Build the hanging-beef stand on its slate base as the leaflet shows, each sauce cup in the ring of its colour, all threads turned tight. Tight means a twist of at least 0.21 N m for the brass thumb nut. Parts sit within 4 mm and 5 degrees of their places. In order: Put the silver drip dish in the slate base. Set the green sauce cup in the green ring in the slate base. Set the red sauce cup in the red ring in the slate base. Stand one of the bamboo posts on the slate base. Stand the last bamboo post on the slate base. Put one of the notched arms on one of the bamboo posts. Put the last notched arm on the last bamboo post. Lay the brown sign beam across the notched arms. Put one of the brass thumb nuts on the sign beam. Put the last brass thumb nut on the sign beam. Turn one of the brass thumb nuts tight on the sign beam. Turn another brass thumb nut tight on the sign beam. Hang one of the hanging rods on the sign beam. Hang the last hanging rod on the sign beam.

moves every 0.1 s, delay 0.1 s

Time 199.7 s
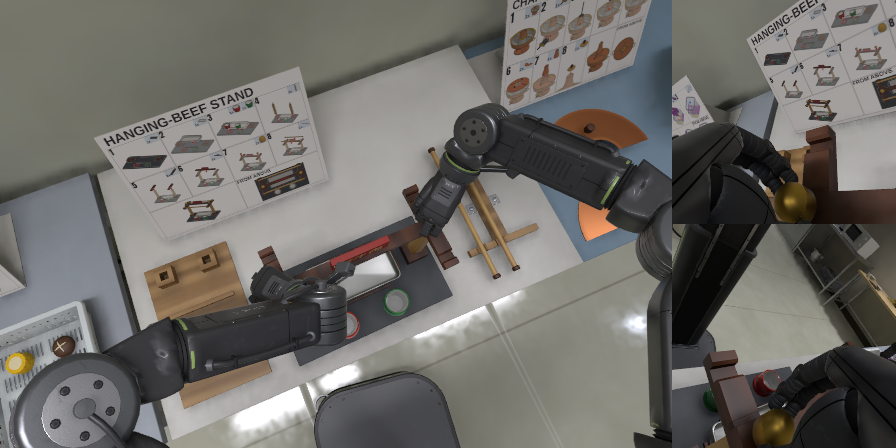C573 R545694311499600500448500414025t512520605i520557606m506557606r491534555l482532550e606629284 L477694280500600500586500449025t513481605i520442605m506443606r492467556l482467550e443607238

Rt502517495i499494498m499493497r500500497l501500498 Lt500491498i500503499m499504498r500500499l500500499
Rt502523492i498492497m499491496 Lt501482495i499506498m499507497r500500497l501500498
Ri499491497m500490496l501500498 Lt502477493i499510498m499510496
R500499499500501500500t502522493i498489497m500488496r500500498l501500498 L500499499500502500500t502479493m500510496l501500498
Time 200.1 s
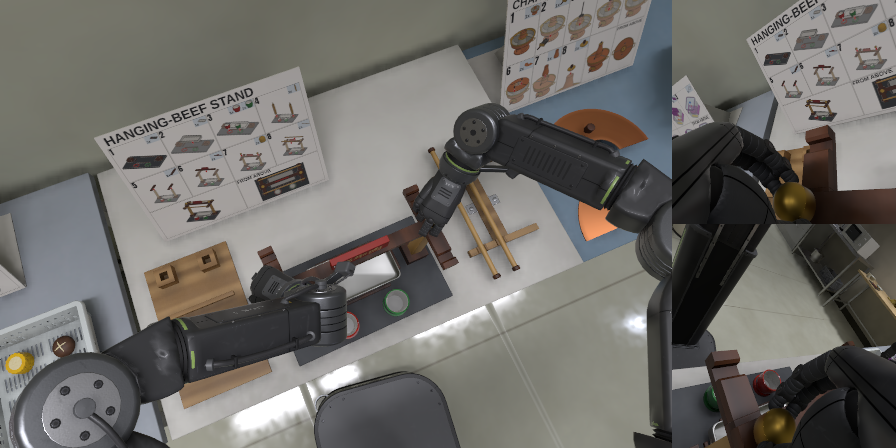C573 R545694311500600500448500414022t513522604i520556605m505557605r491534553l482532548e606630284 L477694280500600500586500449023t513479604i520442605m505444605r492467554l482467549e443607238

R500499499500507500500t502521493r500500498 L500499499500508500500t502479493i499511497m500512495r500500498l501500498e500494498
R500499498500515500500r500500498l500500498 L500499499500518500500r500500498
R500499498500530500500i499490497r500500498l500500498 L500499499500534500500i498511497r500500498l500500498e486490484
R501499498500543500500t502520494m499489496r500500498 L501500498500549500500t502483495i498509498m500509497r500500498l500500498e468504471
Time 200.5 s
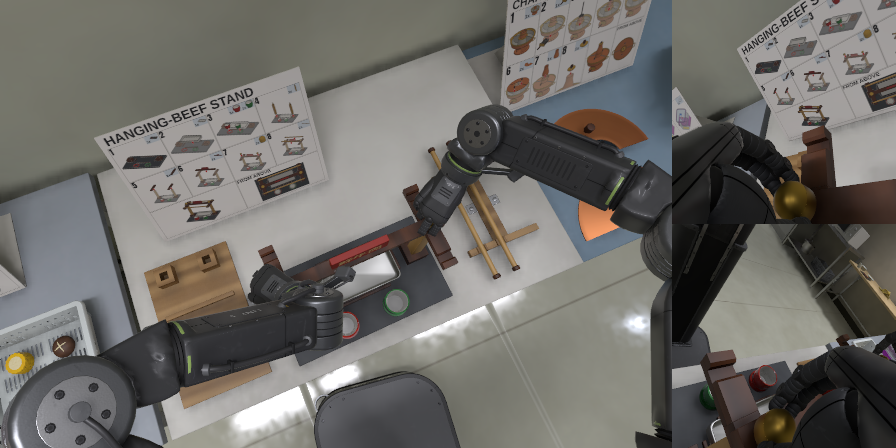C573 R545694311500600500440500420022t512522604i520556605m505557605r492534551l483533546e608629284 L477694281500600500579500439022t513478604i520443605m505445605r492467552l483467547e443606238

R501499499500552500500 L501500497500560499500t500486496i499507498m500507498r500500498e450523455
R500499499500557500500t502519494i498492498m500490496r500501498l500501499e538485485 L501500497500565499500t500484495i499509497m500508497r500500498l500500498e443539445
R499499499500558501500t502518494l500501499 L499500498500566499500t500481494i499510497m500509497e446546441
R500499499500558501500i499493498r500501498 L498500499501566500500t500479493i499511497m500510496r499499498l500499499e457543445
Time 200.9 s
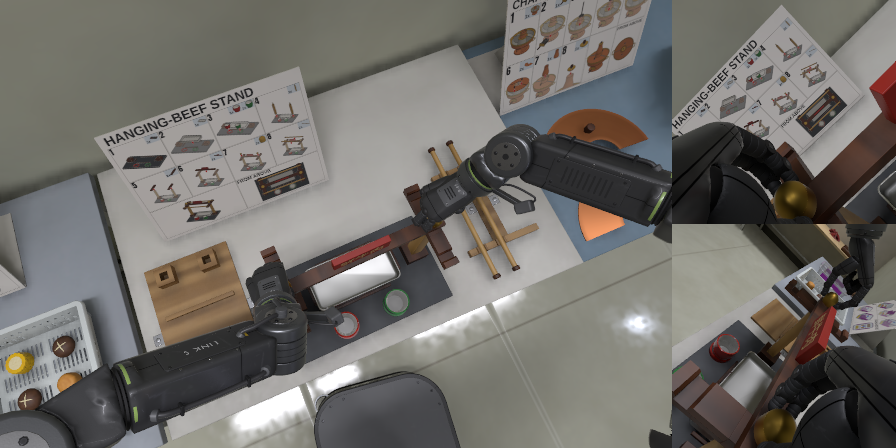C573 R545694311501600500404501473022t512522604i520555605m505557605r492535549l482533544e622624279 L478695280500600498517498402022t514479604i520443605m505445605r492467549l482467544e425614221

R500499499500554501500t501518495m500491497l500501499e515471489 L497500499501562500500l500499499e472533457
R501499499500550501500e501465493 L498500499502558499500e485516473
R500499498500545502500t502519494i498492498r500501499e486456496 L499499500502552498500r500499499l500499499
R500499497499540502500e483462498 L499499501502547498500e499500497
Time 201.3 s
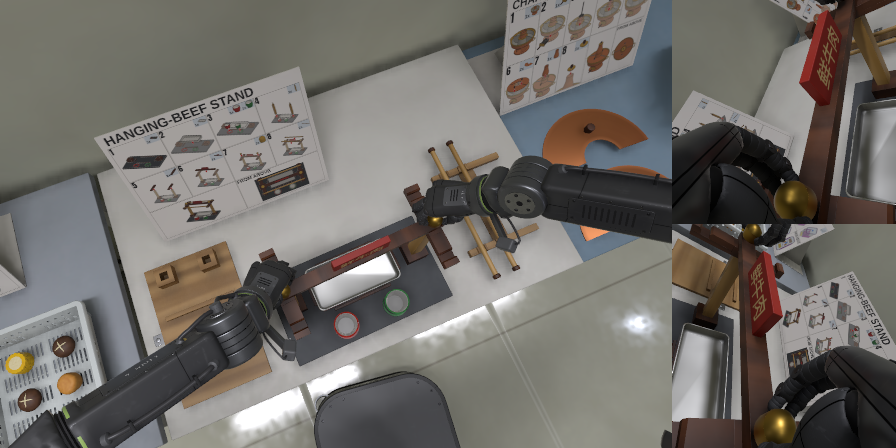C573 R545694312502600501405501530022t512522604i520555605m506557605r492535548l482534543e624613276 L477695279499600498452498412021t514478604i520443605m505445605r491466548l482466543e419621210

R500499496499536502500e494488499 L499499502501542499500
R499499497499536501500e510518500 L499499502501541499500
R500499499500543501500e515539502 L501499501500548499500
R501499502501551500500e507541506 L502499500500557499500
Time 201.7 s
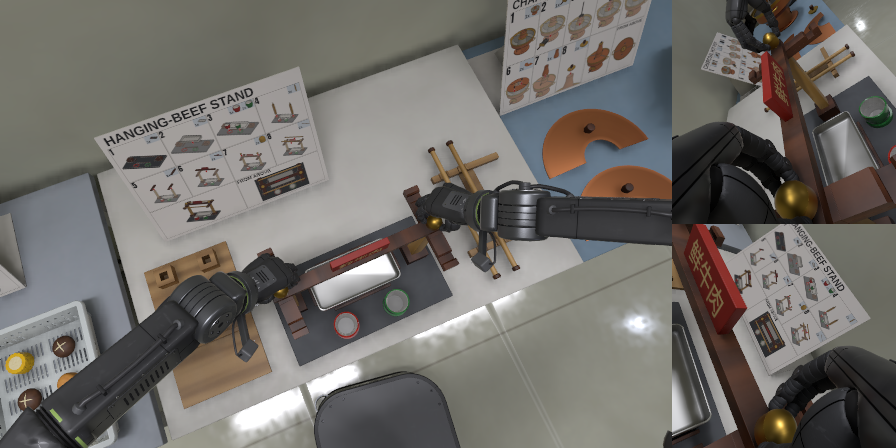C573 R545694310501600498425502566022t512522604i520556605m506557605r492536547l482534543e625613275 L476695280498600500417498444021t514478604i520443605m505446605r492465547l482465543e419623212

R502499503502557500500 L503499499500563498500t500479493m499509497r500499500
R501499502502559500500e477516514 L502499499499566498500
R500499501502559500500e463505517 L502499499499567498500
R500499499501556500500e455492516 L501499498499564498500e531503545
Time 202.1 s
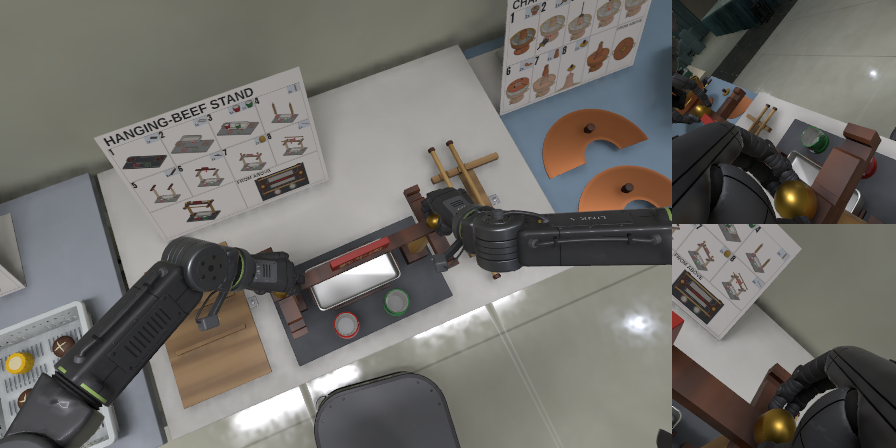C573 R545694311500600499470501596022t513522604i520556605m506557605r492536547l482534543e623620278 L476695281498600500400498503021t513478604i520443605m505445605r492465547l482465543e422628219

R501498499501541500500 L502499498499547499500
Lt501481494i498511497
R502498498500510499500 L501498498500511500500
Lt500487497i499507498m501506498r500499499
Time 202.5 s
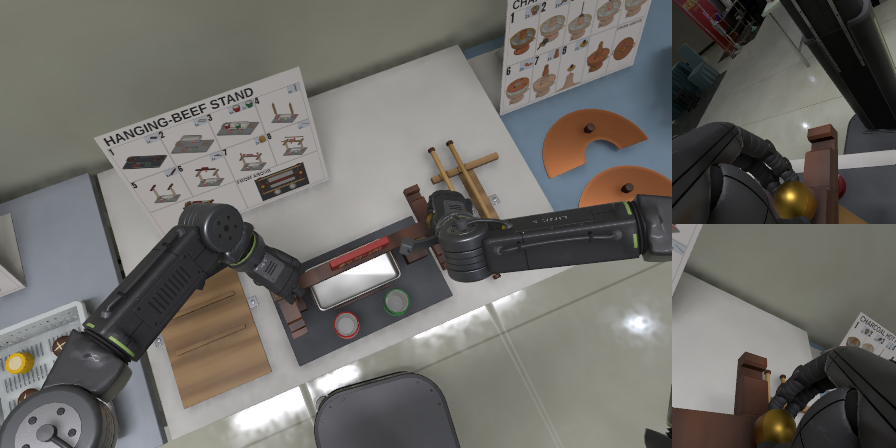C573 R545694311499600500512500599022t512522604i520556605m506557605r492536547l482534543e612619281 L477695281500600500413500550021t513478604i520443605m504445605r492465547l482465543e429629230

hold
L500499499t500487497
Lt500485495i499508498
Lt500483495i498509498m500507497
R501499499500498500500t500509498i500496499m500495498 L500499498500498500500t500492498i499505499m500504499
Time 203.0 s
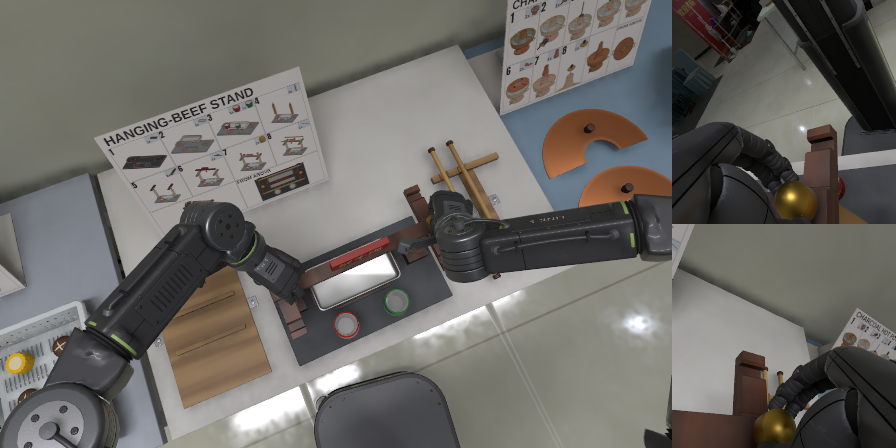C573 R545694311500600500514500599022t513522604i520556605m506557605r492536547l482534543e611618282 L477695281500600500414500552022t513478604i520443605m506445605r492464547l482465543e430629230

R500499499500495500500t500499500i500499500m500499500 L500499498500494500500t500501500i500501500m500501500
R500499499500484500500i500501500m500501500e509497497 L500499498500482500500i501499500m500499500e493497489
R501499499500469500500t500499500i499502500m500502500 L500499498500463501500t500501500i500498500m500498500
R501499499500455500500t500499500i500503500m500503500e531495488 L500499499500448501500t501501500i500497500m500498500
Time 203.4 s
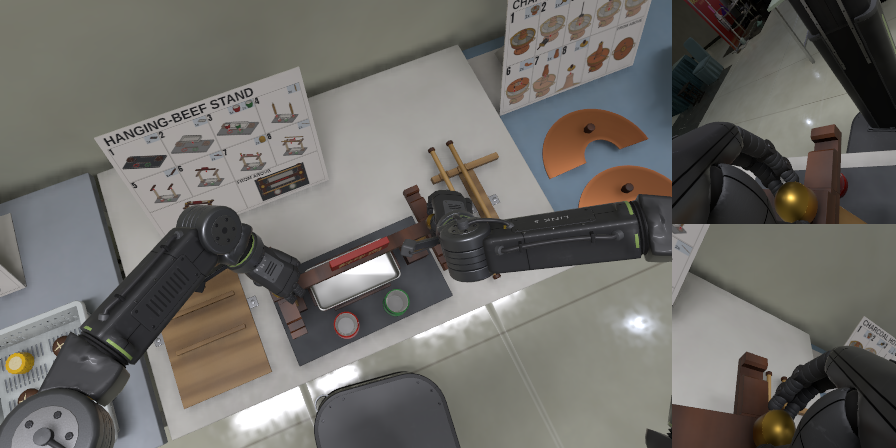C573 R545694311500600499499501600026t513519605i520557605m506558605r492536547l482534543e614618281 L477695280499600500407500536026t512480604i521441605m506443606r492464547l482465543e427628227

R501499498500447501500t500498500i500503500m500503500e538503485 L501499499501439500500t501502500i500497500m500498500
R501499498500443501500t499495500i500505500m500505500r500500502l500499503e538506484 L501499499501435499500t501506500i500495500m500493499r500501503l500500502
R502500498500442501500i500505500r500499503e531509486 L501499499501433499500t500504500i500497500m500493499l500501502
R501499499501444501500t500497500r500498504l501498503e522508489 L501499499501436499500m500495500r500502506l500502505e489479475
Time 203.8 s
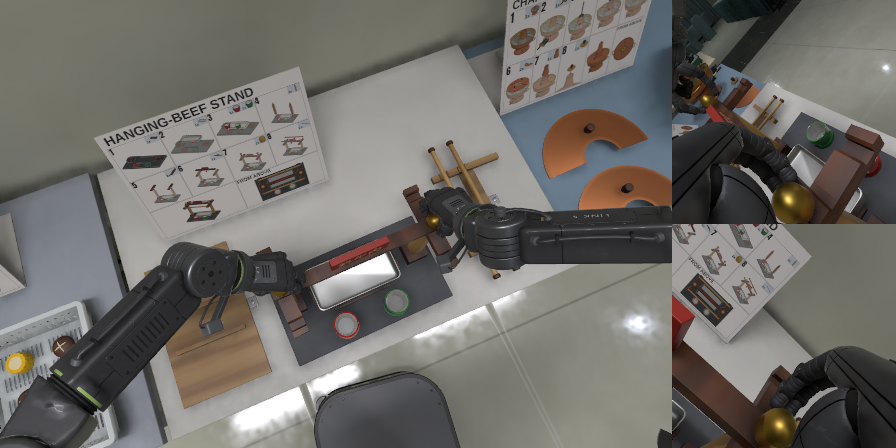C573 R545695311501600498442502582034t513516605i520562605m506563605r492535549l482533545e626619276 L476695280497600499406497467035t513485604i520437605m506437605r492465549l482466544e421624215

R501499500501448502500r500499505l501499504 L502498498501441498500m500499500r500501503l500501503e492488480
R500498502501452502500r500500503e507509498 L504497497502446498500e492507482
R500498502501451502500r500500503 L503498498502444498500r500500502l500500501e492520487
R499498501500448502500 L502498500503440499500l500500501
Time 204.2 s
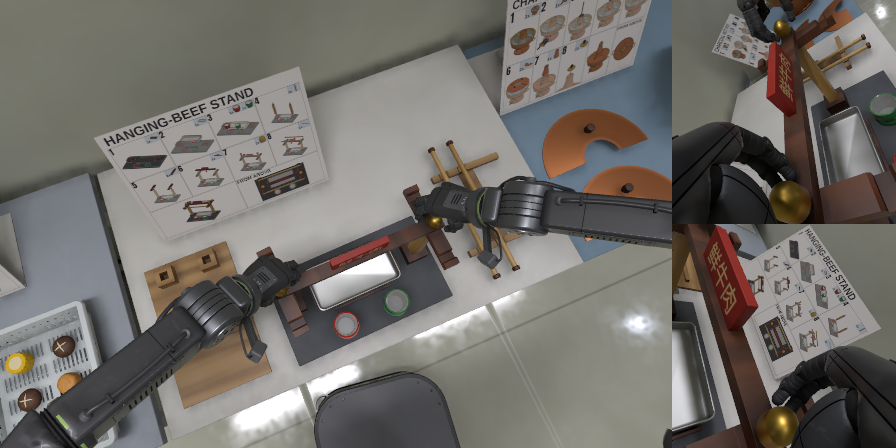C573 R546695311502600499410502544036t513515605i520564605m506564605r492534553l482532549e629619275 L477695280498600498438497422037t513485604i520437605m506436605r492466552l482467547e419621210

R499498500500444503500r500500502l500500501 L501497502503435500500
R499498499500442503500 L501496503504433500500r500500502l501500502e511512527
R499498498500441503500r500500501 L501497502503432500500e519502540
R500499498499441502500 L501497501503433500500e532484553
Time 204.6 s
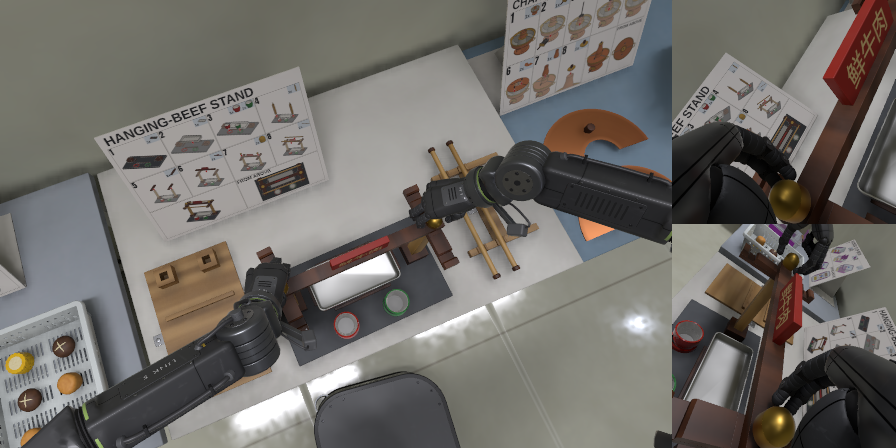C573 R546694311501600500403501476037t513515605i520564605m506564605r492534555l482532550e625631278 L477695280500600498513498401037t513485604i520437605m506436605r492466555l482467549e420628215

R499499498499442502500e456511518 L502499500501434501500l500500501e549456564
R499499498499443501500e450501518 L500498500501435502500e564437565
R500499498500454501500e455494514 L497497500501446503500e561441551
R501499498500467500500e464488510 L496496499501461504500e548458533
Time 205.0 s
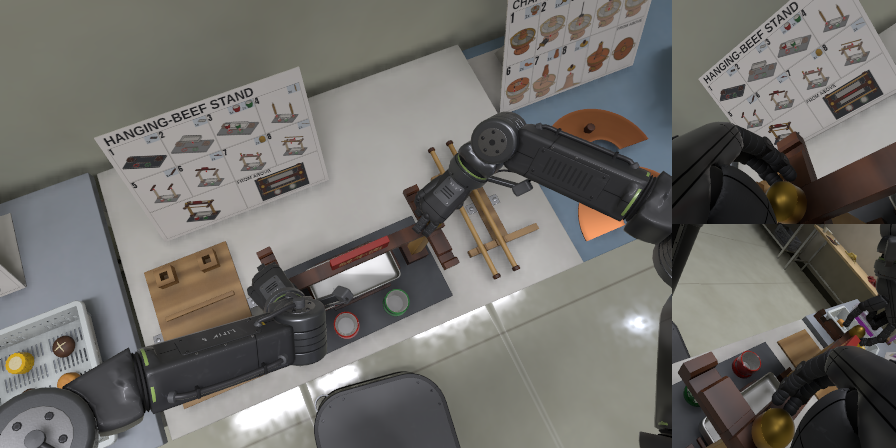C573 R545695311500600499431499428037t513515605i520564605m506564605r492534555l482532550e615633282 L478695280503600499569498428037t513485604i520437605m506436605r492466555l482467550e431618230

R500499498501481499500 L497497498500477503500e530477518
R500499498
hold
L499499499
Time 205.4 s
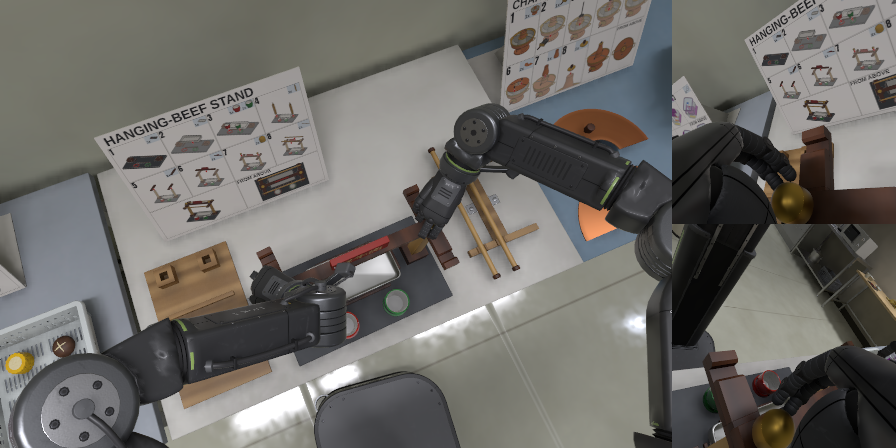C573 R545694311500600500449499414037t513515605i520564605m506564605r492534555l482532550e606630284 L477695280500600500586500449037t513485604i520437605m506436605r492466555l482467550e443607238

hold
hold
Rt500505500i500495500m500495500 Lt500495500i500505500m500505500
hold
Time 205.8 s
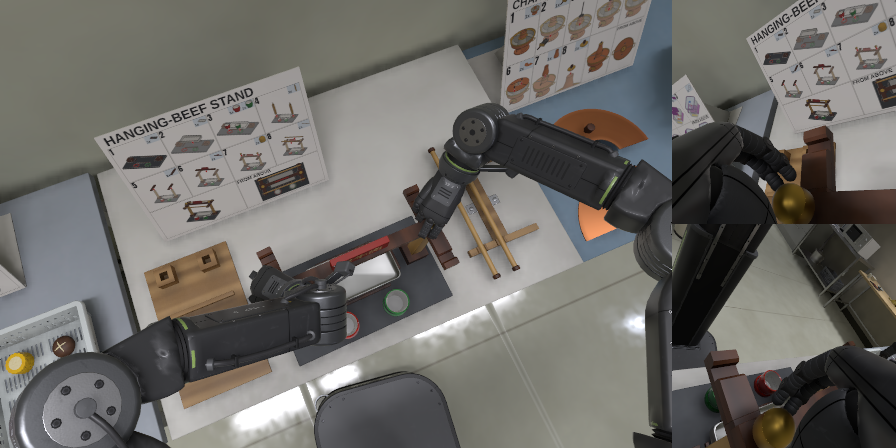C573 R545694311500600500449500414035t513515605i520563605m506563605r492534555l482532550e606630284 L477695280500600500586500449035t513485604i520437605m506437605r492466555l482467550e443607239

Rt500505500i500495500m500495500 Lt500495500i500505500m500505500
Rt500505500i500495500m500495500 Lt500496500i500505500m500505500
Ri500495500m500496500 Lt500496500m500505500
Rt500503499i500499499m500498499 Lt500498500i499501500m500501500
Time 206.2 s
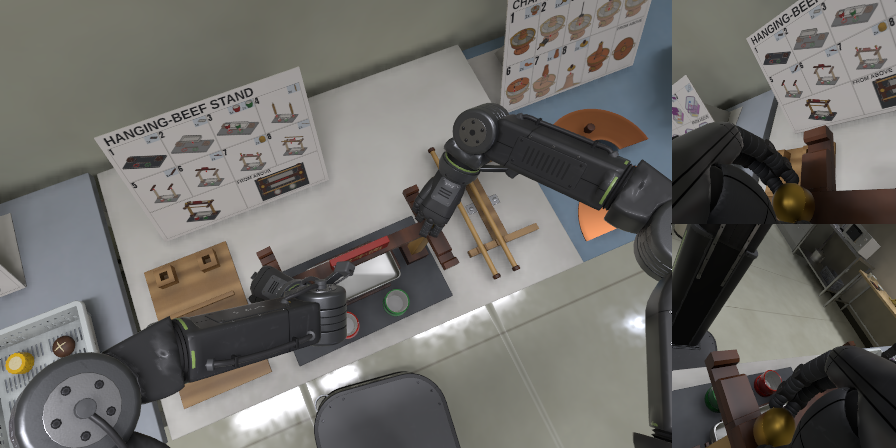C573 R545694311500600500449500414026t513519605i520558605m506558606r492534555l482532550e606630284 L477695280500600500586500449026t513481605i520443605m506442605r492466555l482467550e443607239

Rt501512497i499496499m499495498r500500499l500501499 Lt501489498i499504499m499503499r500500499l500500499
Rt502520493i499492497m499492496r500500497l501500498 Lt502481494i498508497m499507497r500500497l500500498
R500499499500503500500t502522493i499490497m499490496 L500500499500503500500t502478493i499510497m499509496l501500498
R500499498500509500500t502521493i499489497m500489496l501500498 L500500499500511500500t502478493i499513497m500511496l501500498e499494497
R500499498500521500500i498489497m500489496r500500498l500500498e515496496 L500499499500524500500r500500498l501500498
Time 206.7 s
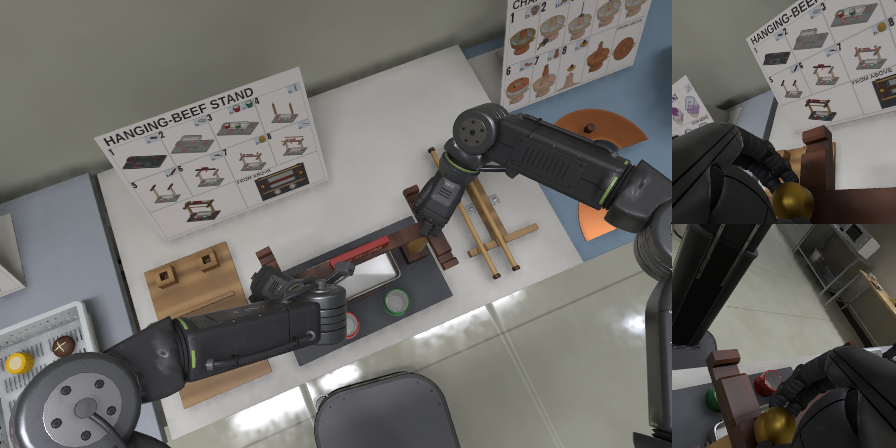C573 R545695311500600500447500415022t513522604i520557605m505557605r492534553l483532548e607630284 L477695281500600500585500448022t513477604i520443605m505443605r492466552l482467548e443607238

R500499498500535500500r500500498l500500498 L500499498500540500500i498513496r500500498l500500498
R500499499500547500500r500500498l500500498e536490488 L501500497500554500500i498512496r500500498l500500498e458510464
R500499499500554501500 L501500497500562499500t501480494i498511497m500509497r499500498l500500498e445531451
R500499498500558501500r500500498l500501498 L500500498500566499500t501481494m500508497r499500498e440544441
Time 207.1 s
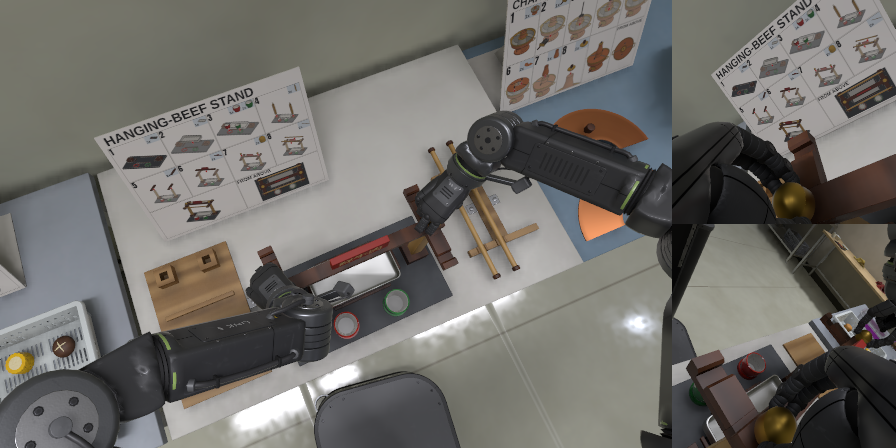C573 R545695311501600500424501435022t512522604i520556605m505557605r492534551l482533546e614628282 L477695281500600499561500421021t513478604i520444605m505444605r492466551l482467546e438605233

R500499498500559501500 L498500498501567500500t501482494i498510497r500500498l500500498e449545441
R500499498500557501500e523477486 L497500499501565500500r500499498l500499498e463540450
R500499499500554501500r499501498l500501499e511472490 L497500499501561499500t501483495m500507498e477527463
R499499499501550502500 L499500500501557499500t501482495
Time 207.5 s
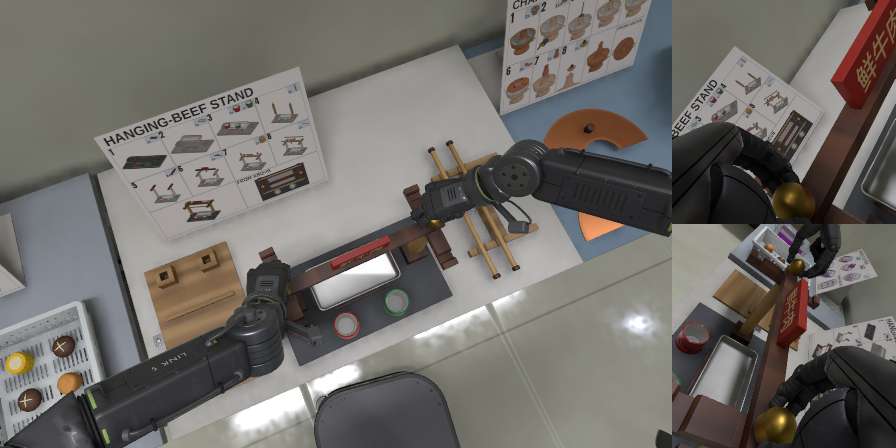C573 R546695311502600500400502502022t512522604i520556605m505557605r492534549l482534544e626619276 L477695280499600498483498401022t513479604i520444605m505444605r492466548l482466544e419620212

R500499499500544502500e480453497 L499500501502551498500t501480493m500508497r500499499l500499499e496501492
R500499497499538502500e487470498 L499499502502544498500t501479493i499510497e498506498
R500499497499534501500e503502499 L498499502501540498500r500499499e498518500
R499499498500537501500e516529500 L500499501501543499500t501478493i499512497m499509497
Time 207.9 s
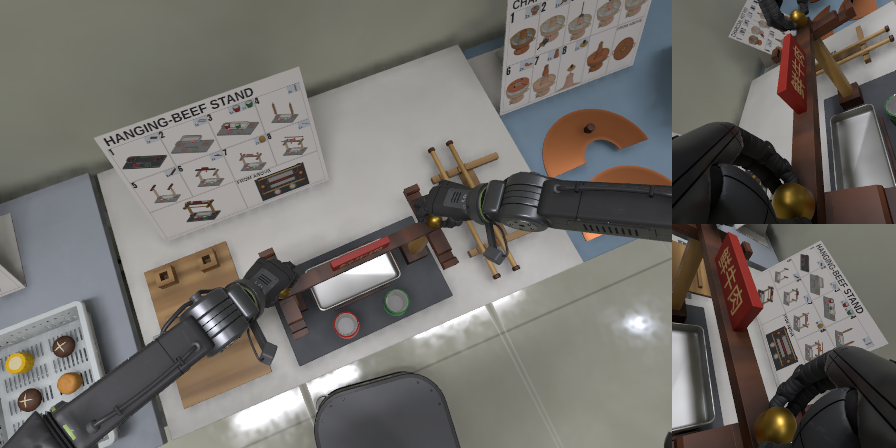C573 R546695311501600499413501549022t512522604i520556605m505557605r491535548l482534543e622609275 L477695280499600499433498426022t513478604i520444605m505444605r492465547l482465543e418622210

R500499500501545500500e515543503 L501499499500551499500
R501498501501553500500 L502499499500559499500
R501498502502558500500 L502499499499564498500t500479493i498511497
R500498501502559500500e469511516 L502499499499567498500t500481494m500508498e523513543
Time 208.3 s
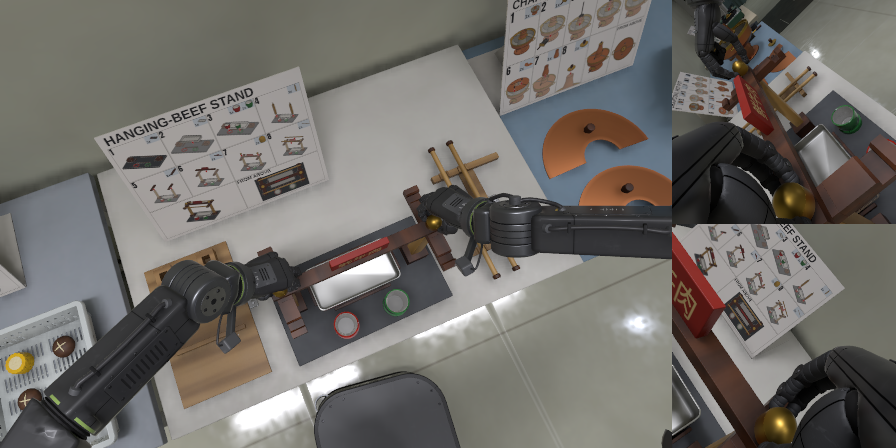C573 R545695311501600498446502584022t512522604i520556605m505557605r491535548l482534543e625620277 L476695280497600500404498473021t513478604i520444605m504444605r492464547l482465542e421629216

R500499500501559500500e458499517 L502499499499568498500t500482494i498510497m501507497e530505547
R500498499501551500500e455490515 L502499499499558498500t500483495i499510497m501507498e532496544
R501498499501534500500 L502499499499538499500
L502499499499519500500t500483495i499509498m500506498
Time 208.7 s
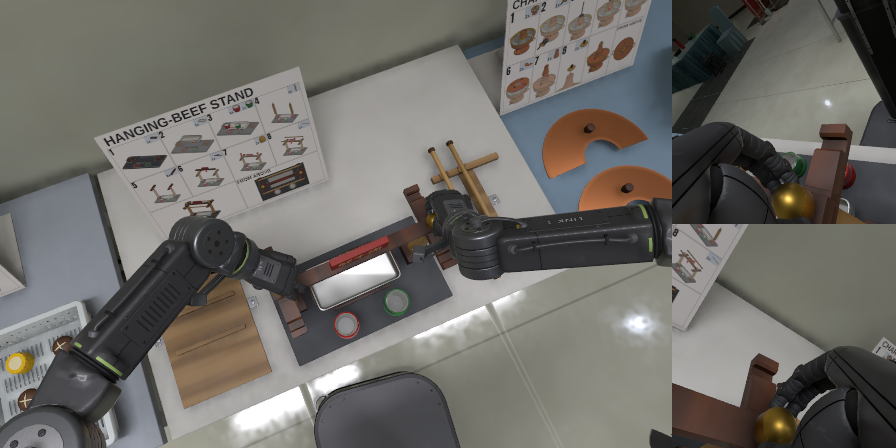C573 R545695311499600499505501600022t512522604i520556605m505557605r491535548l482534543e613619281 L477695281500600501409500541022t513478604i520444605m505444605r492464547l482465542e429630229

L501499498
hold
hold
R500498499500497499500t503517495i499491498m500492497r500501499 L500499499500496500500t500487497i499507498m500505498
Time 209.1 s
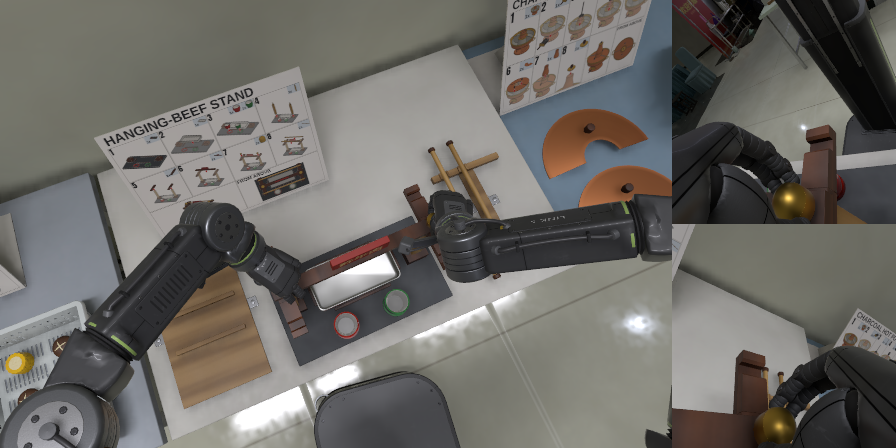C573 R545695311499600500514500599022t512522604i520556605m505557605r491535548l482534543e611618282 L477695280500600500414500551022t512478604i520443606m505444605r492464547l482465542e430629230

R500498499500491500500t501507499i500497499m500497499 L500499499500490500500t500495499i500503499m500502499
R500498499500476500500t500499500i500501500m500501500r500499500e516496494 L500499498500473500500t500501500i500499500m500499500e487497484
R501499498500461500500t499499500i500501500r500499500 L501499498501456501500m500499500
R501499498500450500500t499499500i500502500m500502500 L500499498501442500500t501501500i500498500m500498500
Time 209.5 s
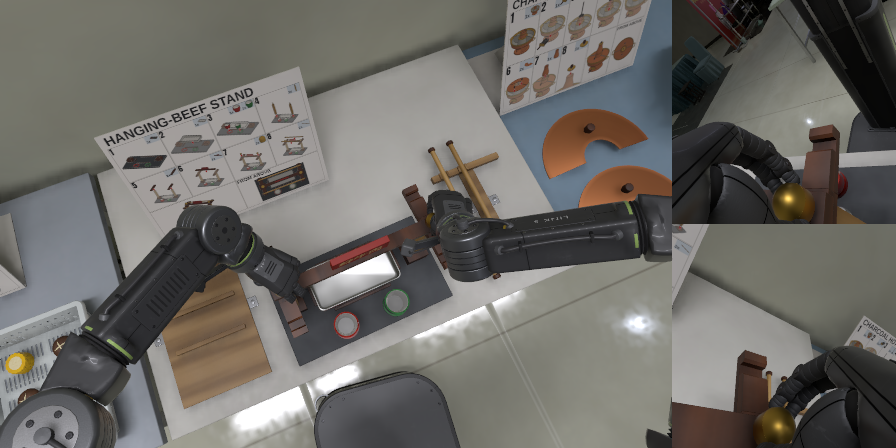C573 R545694311500600499499501600025t513520604i520558605m505558605r491535547l482534543e616617280 L477695281500600500407500535025t511480604i521443605m506442605r492464547l482465542e426628226

R501499497500445500500t499498500i500502500m500503500e537505485 L500499498501436500500t501502500i500497500m500498500e477488461
R501499498500443501500t500495500i500505500m500506500r500500501l500500501e534508485 L500499498501434499500t501505500i500495500m500495500r500500501l500500501
R501500499500443501500t500495500i500505500r500499502l500498502e526509488 L500499499501435499500i500495500m500494500r500501503l501502502
R502500500501446502500m500503500r500499505l500499504e518506491 L501499499501439498500m500495500r500503504l500501503e496472484
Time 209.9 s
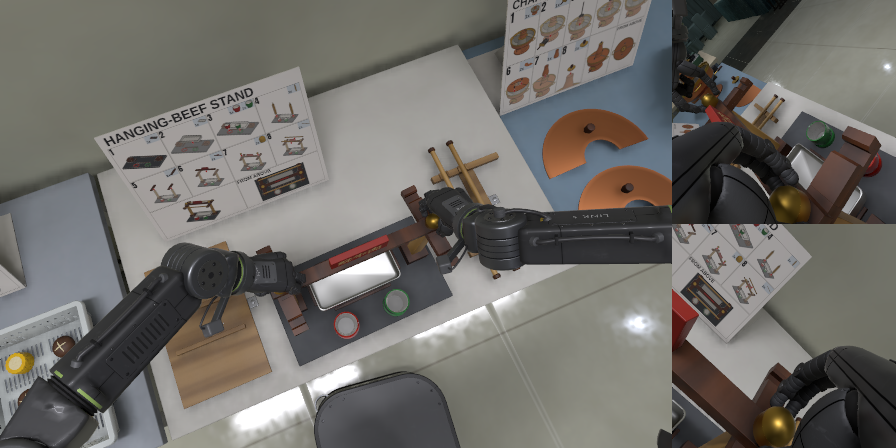C573 R545695310502600498442502582032t512517604i520562605m505562605r491534548l482534544e626619276 L476695280497600500406497467032t512483604i520439606m506438605r492464547l482465543e420623214

R501499501501451502500t500499500i500501500 L503498498501445498500t500501500r500501505l500501505e496484487
R501498502501453502500e506514499 L504498497501448498500m500501500l500501504e494507488
R500498502501451502500r500500502l501500501 L503498498502444499500r500500502e494522493
R499498500500447502500r500500502l500500501 L501497501503439499500r500500502l501501502
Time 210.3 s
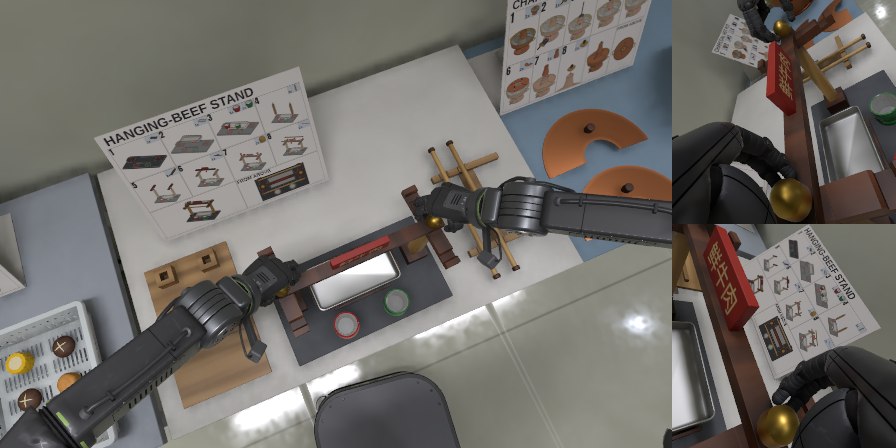C573 R546695311502600499410502544036t512515604i520564605m505564605r492533552l482533547e629620275 L477695280498600498437497422037t512485604i520436606m506435605r492466552l482467547e419620211

R499498499500444503500l500500501 L500496503504435500500
R499498498499442503500r500500502l500500501 L500497503504433500500r500500502e515511532
R499499498499441503500l500500501 L501498502503433500500r500500502e523499544
R499499498499441502500e459513518 L502498501502433501500l500499501e535480556
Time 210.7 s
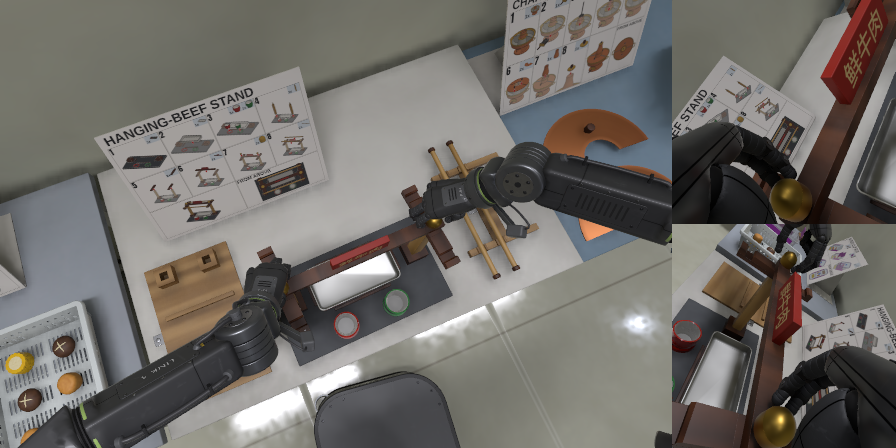C573 R546695311501600500402501478036t512515604i520564605m505564605r492533555l482533548e624632278 L477695280500600498511498401036t512485604i520436606m506436605r492466554l482468549e421626217

R500499498500442501500l501500501e453505518 L501498500501434501500e555453564
R500498498500447501500e451495517 L499498499501439502500e563441559
R500499498500459500500e458490513 L497497499501452503500e557450544
R500498499500472500500e468488509 L497496499501467503500e541468527
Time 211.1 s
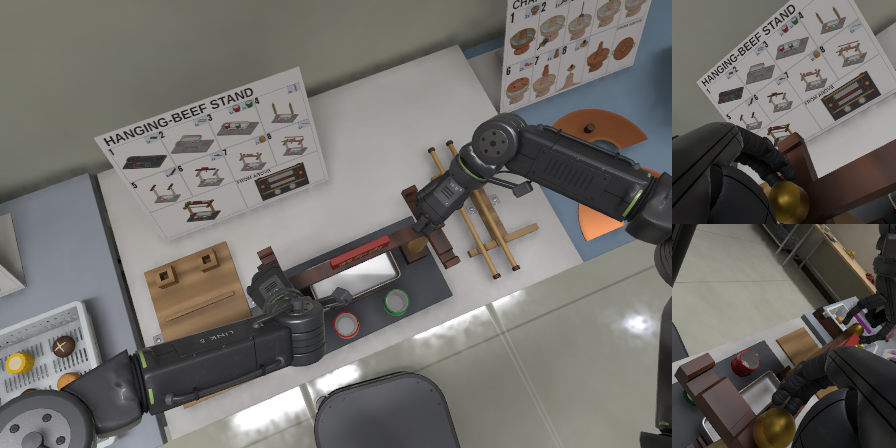C573 R545695311499600499434499425036t512515604i520564605m505564605r492533555l482533549e610632283 L478695280502600500573498431036t512485604i520436606m506436605r492466555l482467550e437612235

L498497498500482503500
hold
R500500498501498499500
hold
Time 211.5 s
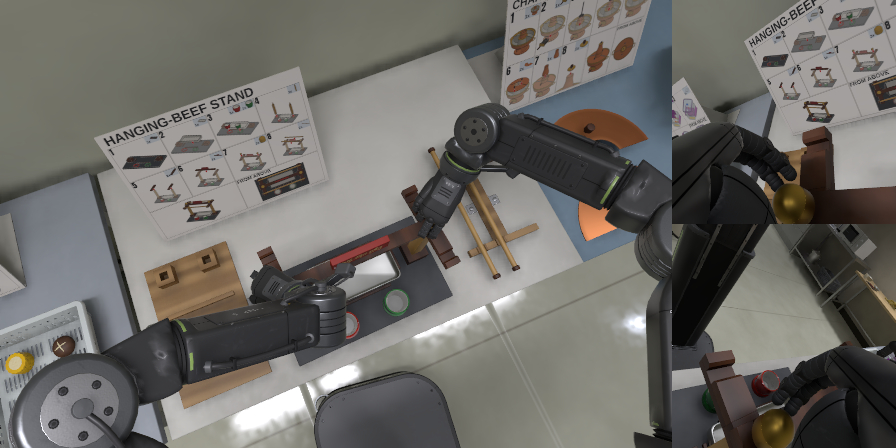C573 R545694311499600499448499414036t512515604i520564605m505564605r492533555l482533549e606630284 L477695280500600501586501448036t512485604i520436606m506436605r492466555l482467550e443608239

hold
R501499499t501502500i500498500m500499500 L500499499t500498500i499502500m500502500
Rt501505500i500495500m500495500 Lt500495500i499506500m500505500
Lm500505500
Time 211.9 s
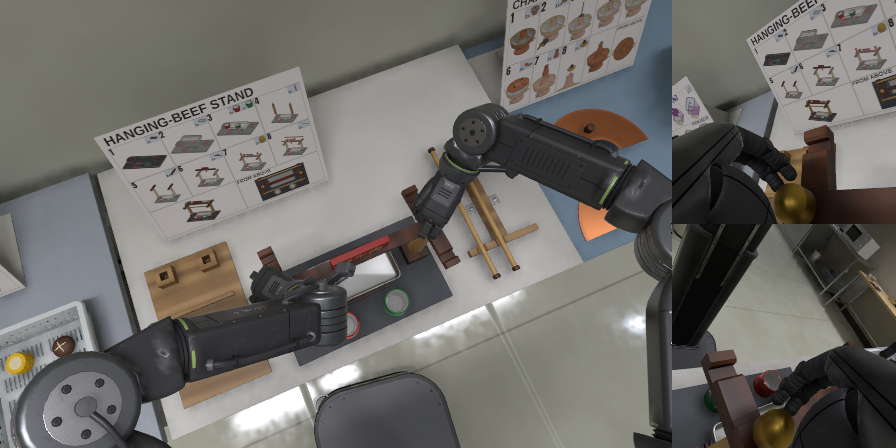C573 R545695311500600500449500414035t512516604i520563605m505563605r492533555l482533549e606630284 L477695280499600500586501449035t513484605i520437606m506437605r492466555l482467550e443608239

Rt500505500i500495500m500495500 Lt500495500i500506500m500505500
Rt500504500i500495500m500495500 Lt500496500i500505500m500505500
Rt500501500 Lt500498500
Rt500506499m500497499 Lt501493499i500504499m500503499
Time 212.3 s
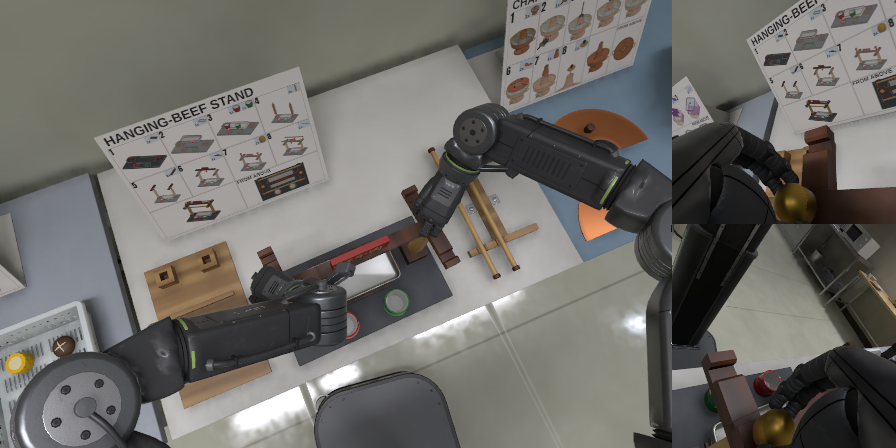C573 R545694311500600500449500414026t513520605i520558605m505558605r492533555l482533549e606630284 L477695280499600500586501449025t513480605i520443606m506443605r492466555l482467550e443608239

Rt501515496i499495498m500494497r500500498l500500498 Lt501484495i499507497m499505497r500500497l500500498
Rt502523492i498491497m499491496 Lt502477493i499510497m499508496
R500499499500505500500t502522493r500500497 L500500499500506500500t502479493i499511497e500494498
R500499498500513500500t502522493i499489497m499489496l501500498 L500499499500515500500t502479493i498513496m500510496r500500498l501500498
R500499498500527500500t502521493r500500498e521496495 L500499499500531500500i498514496m500510497r500500498e487490485
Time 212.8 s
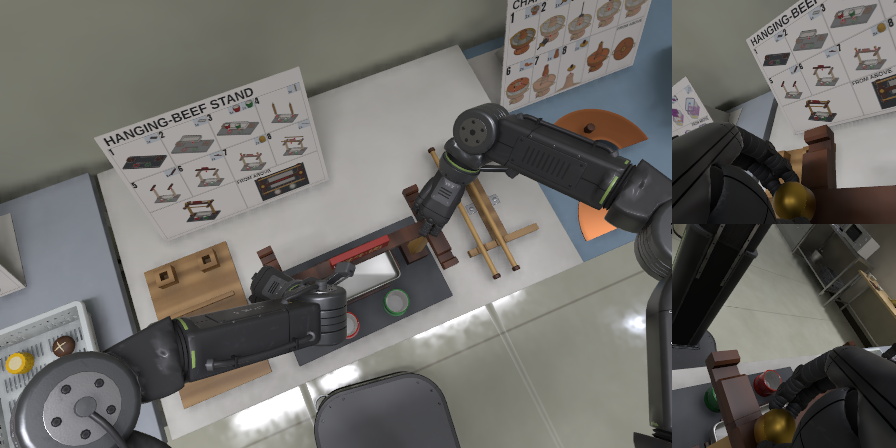C573 R545694311500600500446500416022t513522604i519556605m504557605r492533553l482533548e607630284 L477695281499600500584501446021t513477604i520443605m505444604r492466553l482467548e443606238

R500499498500541500500r500500498l501500498 L501500498499547499500r500500498l501500498e471500473
R500499499500551500500r500500498l500500498 L501500498499558499500m500509497r500500498l500500498e453519459
R500499499500556500500 L501500497500564499500t502481494i498512497m500508497r500500498e443536447
R500499499500558501500r500500498l500500498 L499500498501566499500t502482495i498511497m500507498r500500498l500500498e443545440
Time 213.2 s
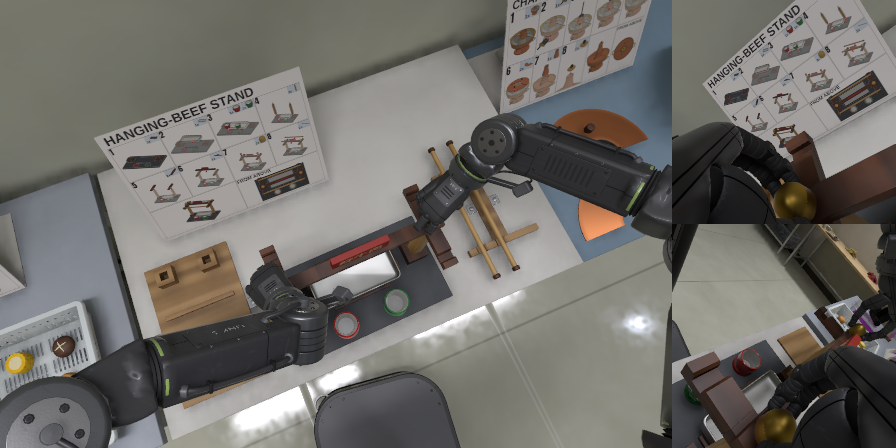C573 R545695311501600500415501447021t513522604i521555605m504557605r492533551l482533545e618626280 L477695281500600499547499412021t513478604i520444605m505445605r492466550l483467546e431610227

R500499499500558501500e529478485 L498500498501567500500t502484495i499510497m500506498r500500498e455544443
R500499498500555501500e520477487 L497500499501563500500t501485495i499509497m500505498l500499498e469536455
R500499498500551501500r500501499l500501499 L498500499501559499500t500486496r499499499e481520468
R500499499501547502500e489455495 L499500500501553498500m500504499
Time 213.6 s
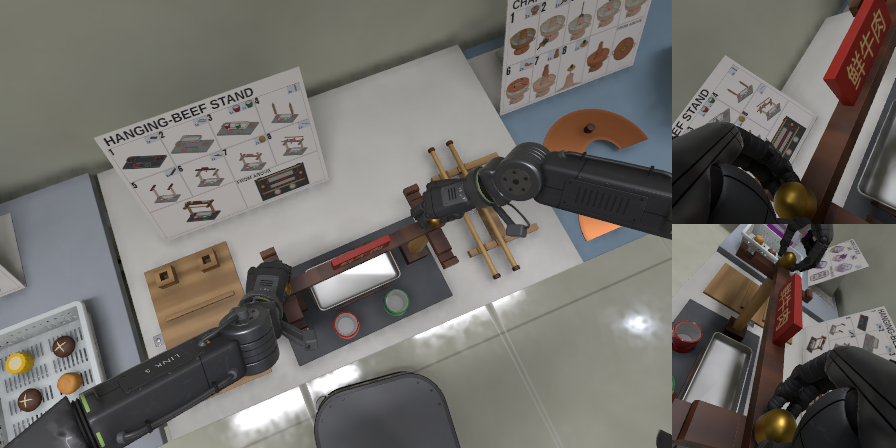C573 R545695311502600500400502508021t513522604i521555605m504557605r492533549l482533544e626618276 L477695280499600498477497403021t513479604i520444605m505446604r492466548l482466544e419621212

R500499498500541502500e481458498 L499499501502548498500t501481494i498511497m500506498l500499499
R500499497499537502500e492481499 L499499502502543498500t501478493i498512497m500507498r500499499e501502502
R500499497499535501500t502520493i498491497r500501499l500501499 L499499502501541499500i498513497
R500499499500541501500 L500499501500546499500m500508497r500499499
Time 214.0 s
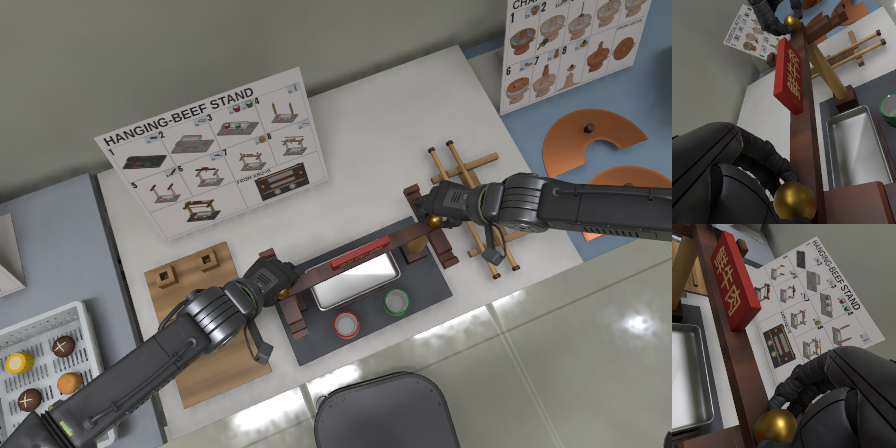C573 R545695311501600499412501547021t513522604i521555605m504557605r492534548l482534543e622609275 L477695280499600499434498425021t513478604i520443605m505445605r491465548l482465543e419620211

R500499501501549500500 L502499499500554499500t501480493
R500498501502555501500e488521510 L502499499500562498500t501482494i499512496m500507497r500499500
R500498502502558500500i498490497r499501499 L502499499500566498500t500484495i499511497m500506498
R500499501502559500500e465509516 L501499499499567498500t500485496i499510497e526513543
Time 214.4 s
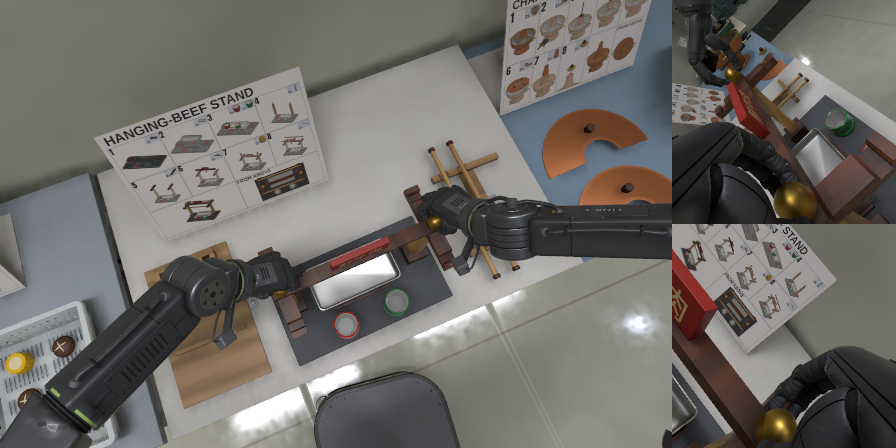C573 R545695311501600498445502584021t513523604i520555605m504557605r492535548l482535542e624615277 L476695280498600500404498472021t513478604i520443606m505445605r492464547l482465543e420627215

R500499500501558500500e459503516 L501499498499566498500t500486496i498511497e532502547
R501498499501544500500 L501499498499550499500
R501498498501526500500e475498507 L502499498499530499500m501506498
Rt500519494i498491498m501490497r500501500
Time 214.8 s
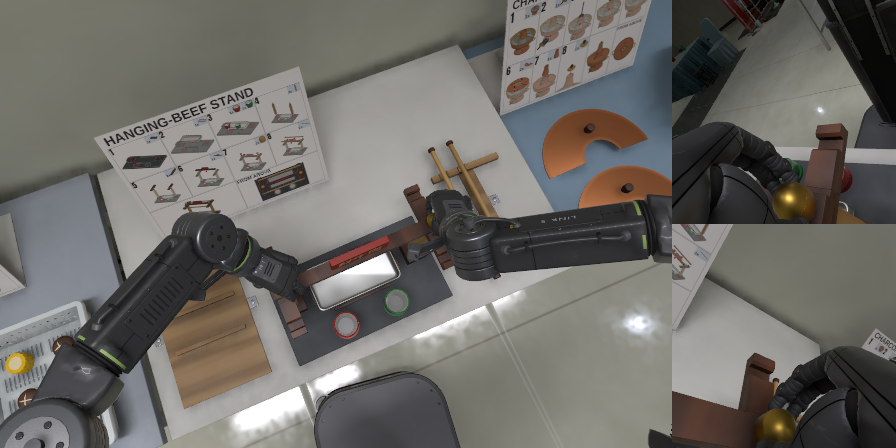C573 R545695311500600499508501600021t514522604i520555605m504557605r491535547l482535542e611617281 L477695281500600500411500545021t512478604i520443605m505445605r492464547l482465543e429629230

Rt499514496i499493498m501492497 L501499498
hold
Ri499493498m500492497
Rt499514496i499494498
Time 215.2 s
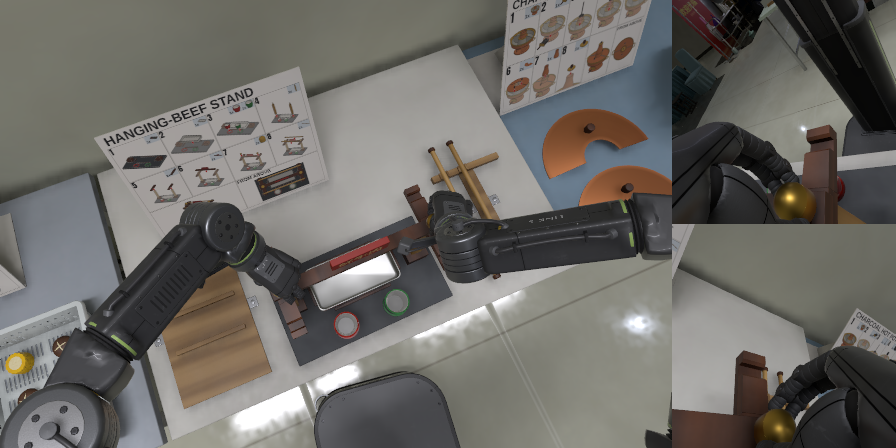C573 R545695311500600500514500599022t513522604i520555605m505557605r491536547l482535542e610616282 L477695280500600500414500551021t512478604i520444605m506445605r492464547l482465543e430629230

R501499499500499500500t500509498i499496499m500496499 L500499499501499501500t501491498i499506499m500504499
R501499499500496500500t500502500i500499500m500499500 L500499499501495501500t500498500i500501500m500501500
R501499499500487500500t500499500i500501500m500501500 L500499498500485500500t500501500i500499500m500499500e494497492
R501499499500471500500t500499500i500502500m500502500 L500499498500467500500t500501500i500498500m500498500
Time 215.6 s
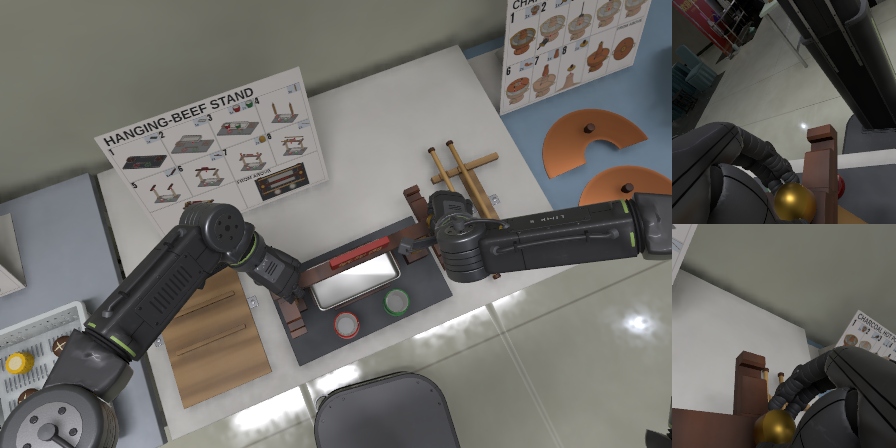C573 R545694311500600500510500600024t514520605i520556605m505558605r491536547l482535542e611616281 L477695280500600500411500546024t511480605i520443606m506444605r492464547l482465543e429629229

R500499499500457500500t500499500i500502500m500502500e534506489 L500499498500451500500t500502500i500498500m500498500e479493470
R501499498500448500500t500498500i500503500m500503500 L501499499501440500500t501502500i500497500m500497500
R501499498500444501500t499494500i500505500m500505500r500499502l500499502e539510485 L501499499501436500500t501505500i500495500m500494500r500500501l500501502e479485463
R502500498500442501500i500505500m500504500r500498503l500498505e533513486 L501499499501434499500t501504500r500503503
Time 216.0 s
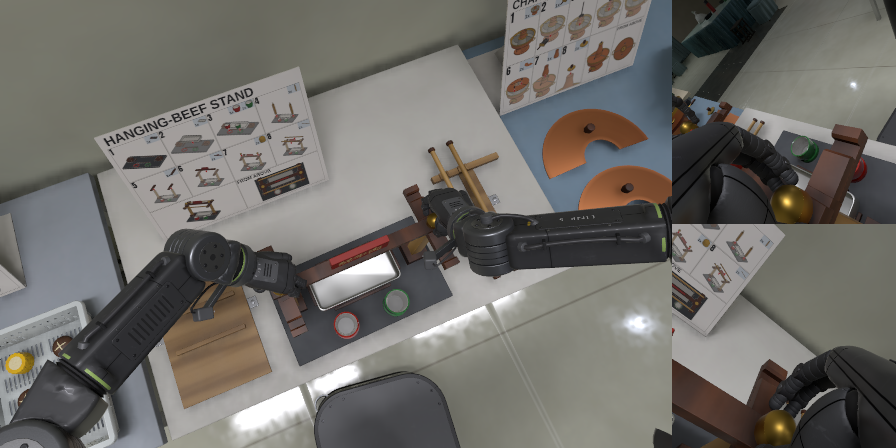C573 R545694311501600499467501594028t514519605i520559605m505560605r491536547l482535542e619617279 L476695280498600500400498498029t511482605i520440606m506441605r492464547l482465543e424627222

R502500499500443501500t499497500r500498506l500499503e526511489 L501499499501435499500r500502505l500502505e489479473
R502500500501447502500r500500504l501498503e516508493 L502498498501440498500r500501503l500500503e493486480
R500498501501452502500r500500502l501499503e508509496 L503498498502445498500r500500502l500500502e492503484
R500498502501452502500r500500502e505521499 L504498498502445498500r500500502l500500501e491519486
